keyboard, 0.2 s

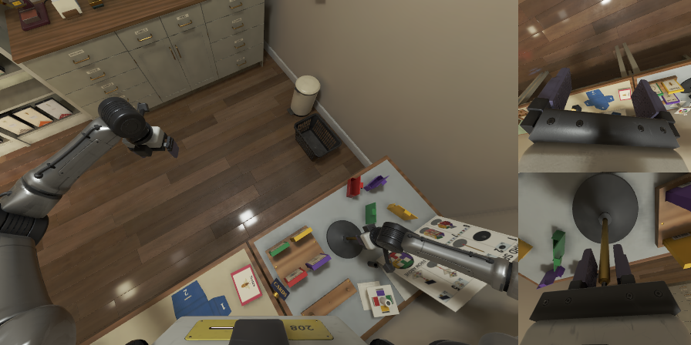R 427 798 15, 1 100 0, -94 1 -34, 28. L -326 542 278, 0 100 0, 100 0 0, 94. Base. Camera 985, 0 94 35, 100 0 0

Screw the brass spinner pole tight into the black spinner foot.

R> f1 w1 q1 x28
